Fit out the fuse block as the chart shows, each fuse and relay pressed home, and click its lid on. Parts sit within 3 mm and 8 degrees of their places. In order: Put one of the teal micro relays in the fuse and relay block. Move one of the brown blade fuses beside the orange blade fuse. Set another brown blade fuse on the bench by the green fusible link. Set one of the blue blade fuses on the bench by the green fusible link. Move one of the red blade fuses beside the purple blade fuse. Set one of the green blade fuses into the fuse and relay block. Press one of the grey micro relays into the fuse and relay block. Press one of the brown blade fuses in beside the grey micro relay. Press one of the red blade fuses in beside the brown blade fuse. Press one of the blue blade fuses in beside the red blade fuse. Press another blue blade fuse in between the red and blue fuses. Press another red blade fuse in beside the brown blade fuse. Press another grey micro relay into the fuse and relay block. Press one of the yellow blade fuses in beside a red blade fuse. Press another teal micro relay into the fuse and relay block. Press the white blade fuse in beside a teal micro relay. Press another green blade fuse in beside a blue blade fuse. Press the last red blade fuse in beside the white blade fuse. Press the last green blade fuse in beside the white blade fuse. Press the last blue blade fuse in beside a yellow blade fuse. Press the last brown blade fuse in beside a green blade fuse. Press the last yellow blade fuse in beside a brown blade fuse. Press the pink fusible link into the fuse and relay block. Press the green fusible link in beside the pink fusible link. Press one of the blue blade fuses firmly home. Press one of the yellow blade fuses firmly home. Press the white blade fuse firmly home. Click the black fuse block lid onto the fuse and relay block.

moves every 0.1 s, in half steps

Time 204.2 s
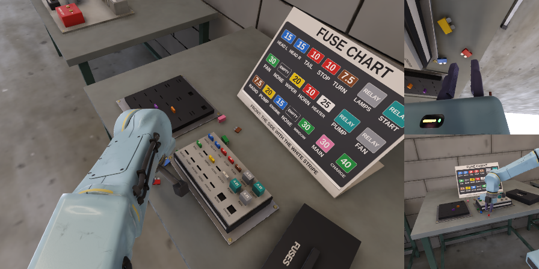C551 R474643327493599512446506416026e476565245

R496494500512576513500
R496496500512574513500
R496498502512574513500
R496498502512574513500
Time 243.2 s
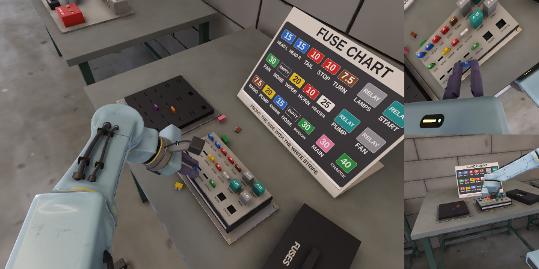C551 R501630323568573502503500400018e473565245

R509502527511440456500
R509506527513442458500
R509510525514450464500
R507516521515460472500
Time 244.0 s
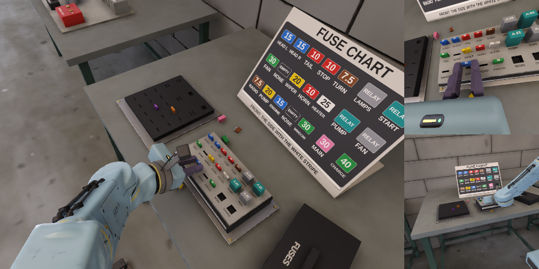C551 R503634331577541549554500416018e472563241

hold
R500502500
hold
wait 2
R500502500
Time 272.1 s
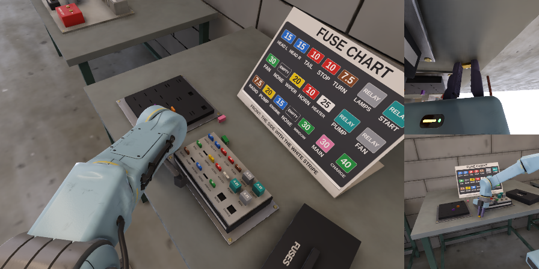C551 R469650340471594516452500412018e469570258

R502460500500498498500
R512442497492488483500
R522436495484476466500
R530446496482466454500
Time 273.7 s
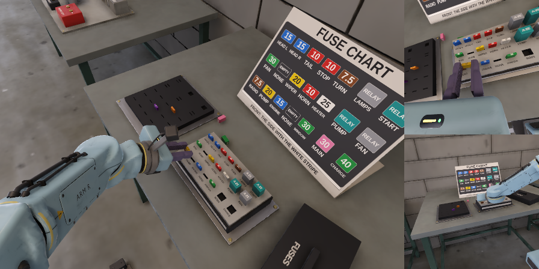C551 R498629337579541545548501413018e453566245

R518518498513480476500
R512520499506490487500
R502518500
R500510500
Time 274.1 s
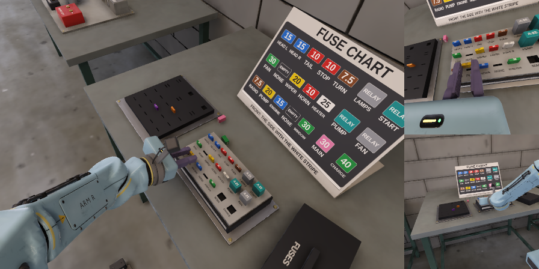C551 R500633337579533552554501416018e450567246

hold
hold
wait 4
R500504500
R500506500502498498500
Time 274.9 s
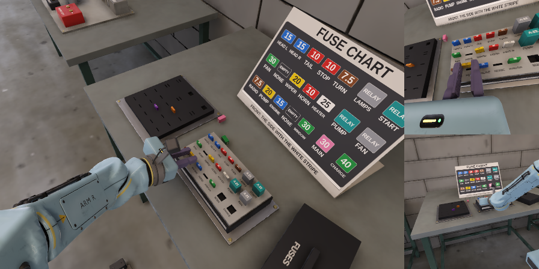C551 R500634337579533552554501416018e450567246

R500508500
R502508500
R502510500
R502514502
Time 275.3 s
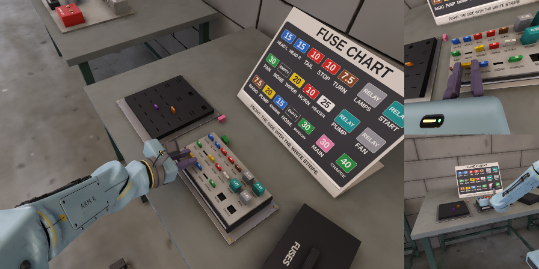C551 R500635337579531553555501417018e449567247

R504518501
R504522503
R504520503496500500500
hold
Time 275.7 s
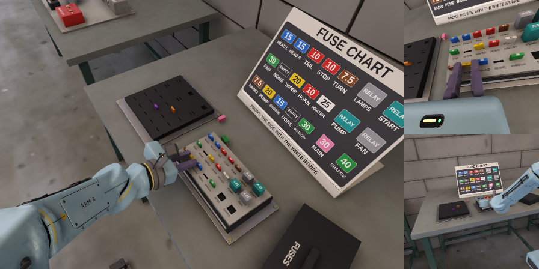C551 R500636337580530553555501416018e448568249

hold
R500508500498500500500
R496504497500500500510
R493502495
R491502493
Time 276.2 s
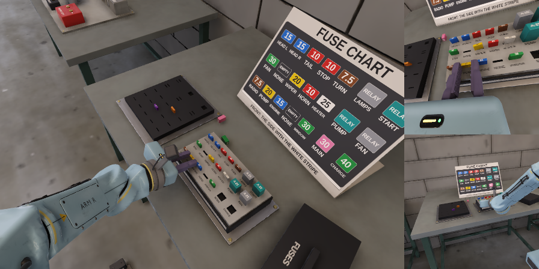C551 R500637336580529552554502416021e448568248

R490500497
R486500502
R496500500500500502490
R500500500
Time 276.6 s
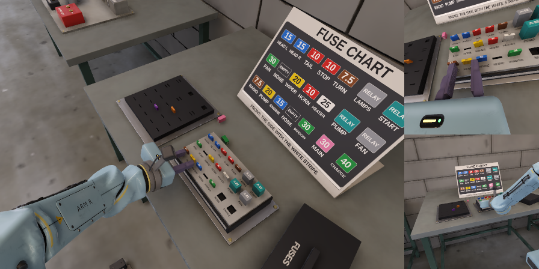C551 R498636335580530553555501416028e448568247

R500500500
hold
hold
hold
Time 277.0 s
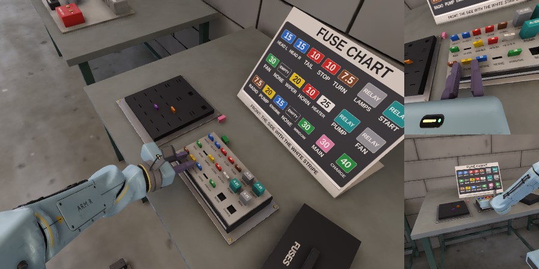C551 R498636335580530552555502416018e448568247

hold
R498494498
R496486497500500500505
R496472497
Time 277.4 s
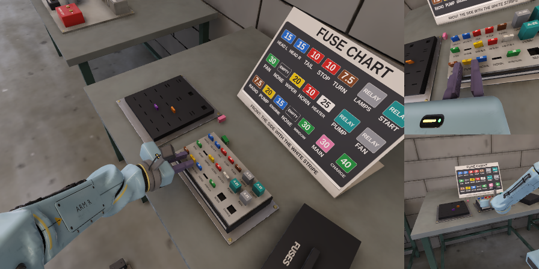C551 R498635335579530552555502416018e449567246

R496464499
R501468508497500504500
R507478521491500511495
R519486542486500518500
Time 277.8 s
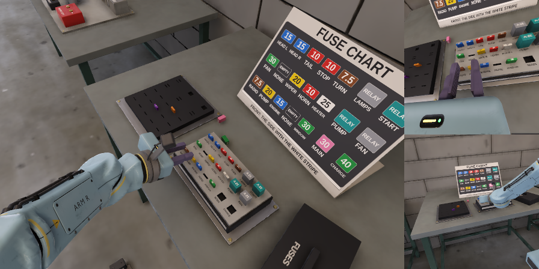C551 R498629336579534552555502416023e452565243

R527490559483500524500
R531494569481500529500
R529496571482500530500
R531500573482500530500
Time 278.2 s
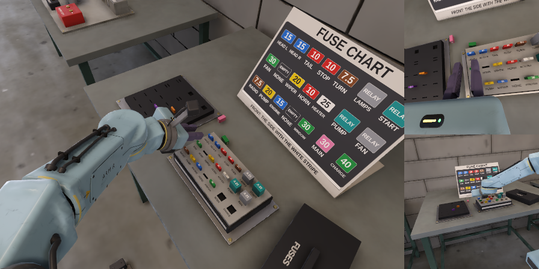C551 R503627349571554546554501416018e457569253

R534502576482500530500
R533506574481500529500
R531510571481498529500
R530518567483498526500
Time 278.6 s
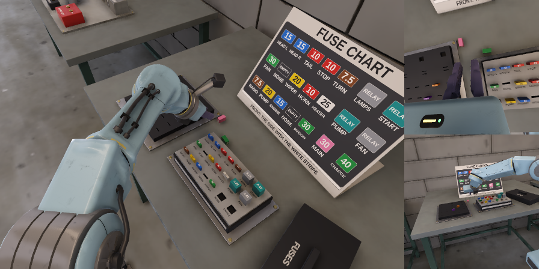C551 R511628368554576535554501416018e469578270

R530528563485500524500
R520532546490500517500
R511528523495500507500
R500514504
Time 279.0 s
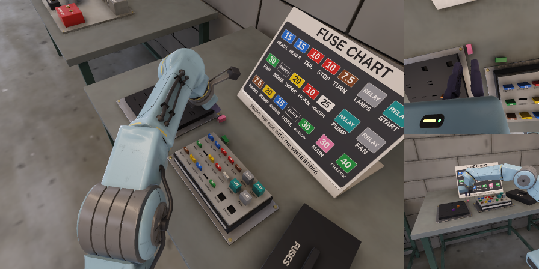C551 R515634377544585528553500416018e477590283

hold
hold
hold
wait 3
R509520505
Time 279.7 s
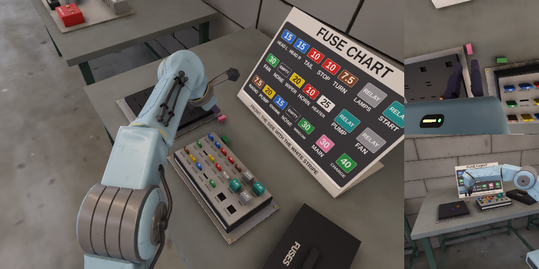C551 R515635377545585529554500416018e476590283

R517540510500500502500
R522552511
R517546510
R511534507
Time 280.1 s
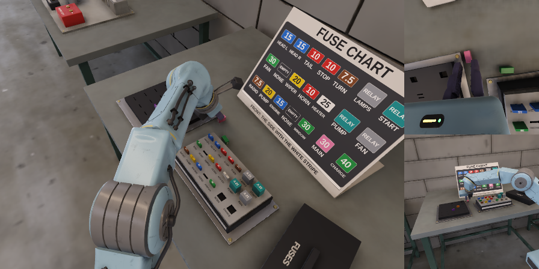C551 R519643379544585529554501416018e479594286

R504524503
R498512500502498500500
R498510500500498500482
R498504500500500500500
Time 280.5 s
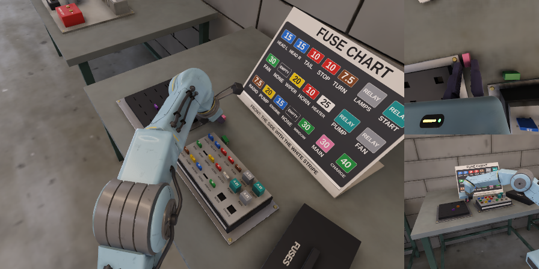C551 R520648380544585529554501416017e479594286

R498502502500500500491
hold
R500500502
hold
R500500500500500500490
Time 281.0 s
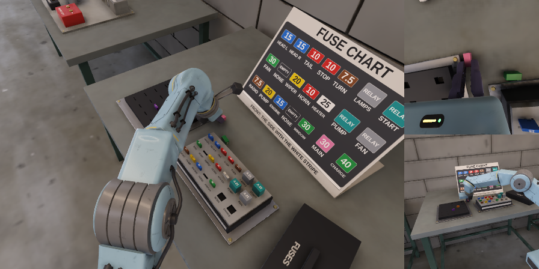C551 R519648380544585529554501416011e479595286

hold
hold
hold
hold
hold
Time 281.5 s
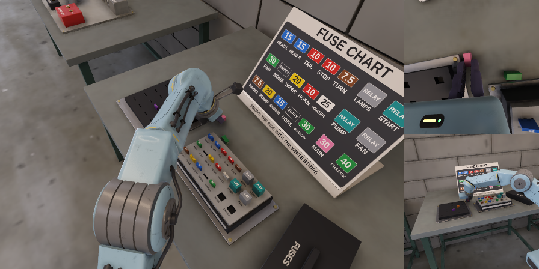C551 R519648380544585529554501416011e479595286

R500478500
R500456496498502502500
R500442484493514511500
R500440470489526522500
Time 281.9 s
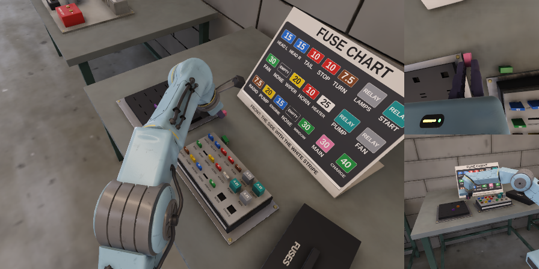C551 R519640379542587526551501414011e480594286

R498446454486534532500
R497456444485538538500
R496466436485544544500
R495470426486550550500
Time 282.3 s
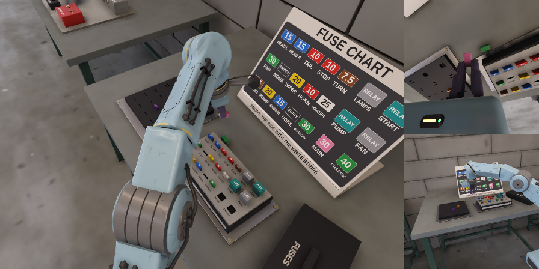C551 R519631369525596509528502404011e486596287

R494474418491552554500
R494480416497556557500
R492484418503554556500e522430419
R494488422506550552500e512430414
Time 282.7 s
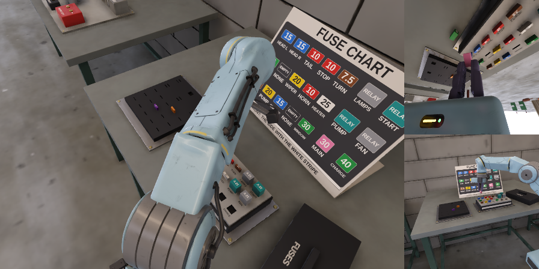C551 R517625352486599503488501401011e493585274

R495492424512548547500e505432409
R495496426516548544500
R495500428519546542500
R495502430523546539500
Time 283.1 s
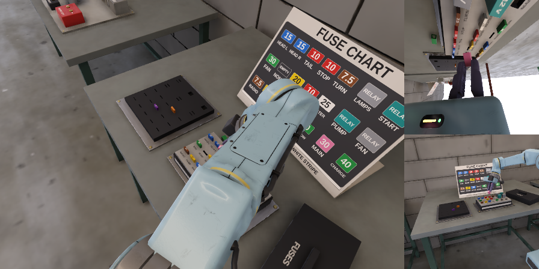C551 R516624334455585527449500414011e493571253

R495504430527546537500
R496510432528544535500
R496518434530542531500
R497532440527536525500
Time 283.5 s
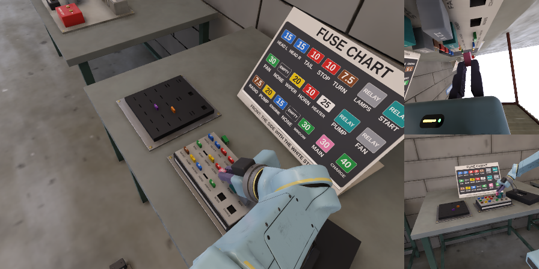C551 R515627319450563560423500436011e488563234

R498536452520526518500
R499530478509514509500
R499520494502504502500
hold
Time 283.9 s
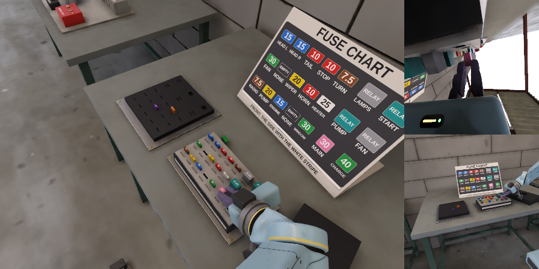C551 R515632312454553571416499446011e487562230

hold
hold
hold
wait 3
R500502498502500500500
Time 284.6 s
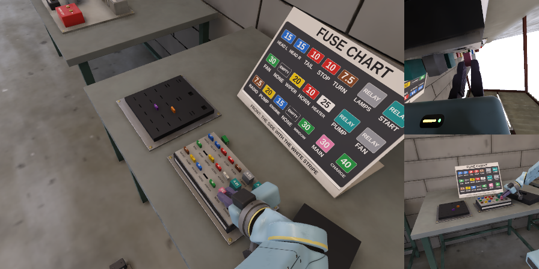C551 R515633312453553571416499446011e488562230

R502504498502500502500
R502508500
R500510500
R498512500
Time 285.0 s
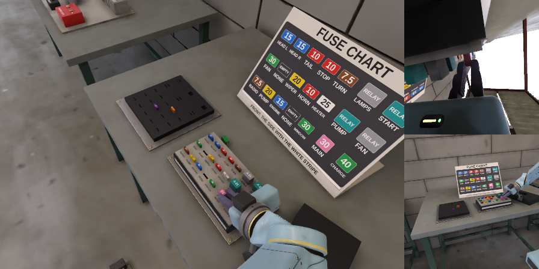C551 R515635312453552572416499446011e488562231

R500512500
R500516500
R500516500
R500516500
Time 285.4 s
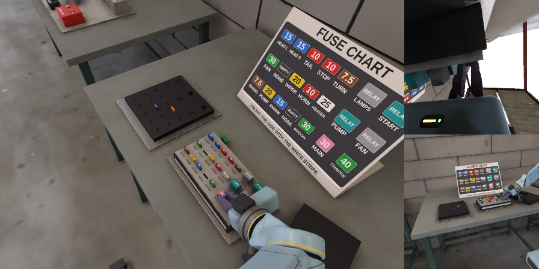C551 R515637312453551572416499446011e489562232

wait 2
R500508500498500500500
R500504500500500500510
R498502500500500500506
R498502498
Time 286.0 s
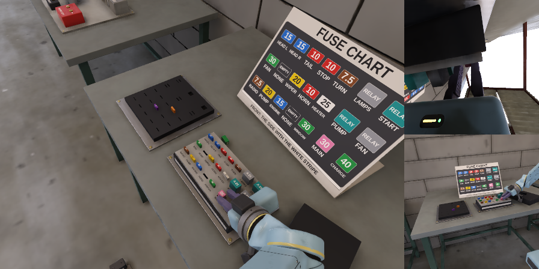C551 R515637312453550573416499446017e489562232

hold
hold
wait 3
R500488500
R500476500
